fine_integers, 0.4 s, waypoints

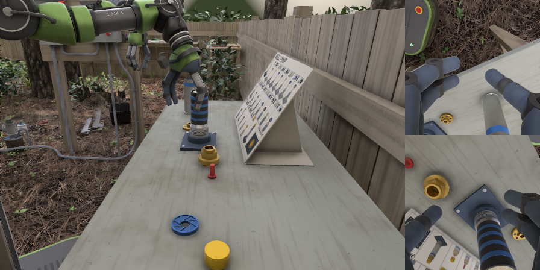R 424 -293 161, -3 3 -100, -29 96 3, 71, tips 0 -45 145, 12 44 146, -12 42 145. L 520 221 193, 0 0 -100, 94 34 0, 29, tips 0 24 145, 12 -23 147, -12 -23 146. Base. Camera 34 -935 365, 54 76 -37, 82 -57 1
42353,-29343,16115,4571,-30825,-455,7068,0,-4503,14472,1152,4397,14609,-1152,4155,14509,52046,22082,19269,17974,25746,-39,2898,0,2351,14499,1151,-2253,14675,-1152,-2261,14642,0,0,0

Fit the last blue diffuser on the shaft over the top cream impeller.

35460,-42517,10672,4579,-30868,-294,7296,0,-4528,14533,1151,4476,14691,-1151,4463,14683,52116,22096,19238,17979,25752,-37,2921,0,2448,14495,1152,-2304,14675,-1152,-2317,14638,-2,18,3
